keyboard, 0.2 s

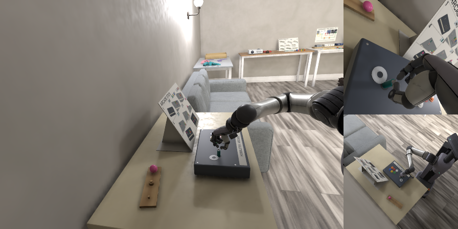R 161 453 711, -3 100 1, -71 -3 70, 2, tips 15 27 91, 16 46 92, 6 36 63, -8 33 55. Base. Camera 553, -3 37 93, 100 9 0

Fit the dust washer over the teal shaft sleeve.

> x2 thumb 0 3 0 index 1 -1 0
